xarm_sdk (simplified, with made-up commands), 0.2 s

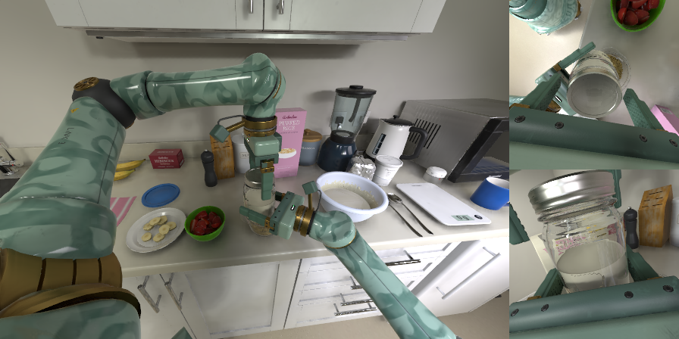R 413 274 144, -17 99 0, 99 17 -1, 80. L 416 257 215, 0 -2 -100, 60 80 -1, 98. Camera 149 57 453, 66 53 -53, 63 -78 0
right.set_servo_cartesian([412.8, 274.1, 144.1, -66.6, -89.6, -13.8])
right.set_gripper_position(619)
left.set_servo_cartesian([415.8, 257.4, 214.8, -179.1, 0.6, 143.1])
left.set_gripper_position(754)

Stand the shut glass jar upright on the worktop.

right.set_servo_cartesian([412.6, 274.0, 145.0, -64.8, -89.6, -15.6])
right.set_gripper_position(542)
left.set_servo_cartesian([415.3, 257.2, 195.2, -178.9, 1.0, 150.3])
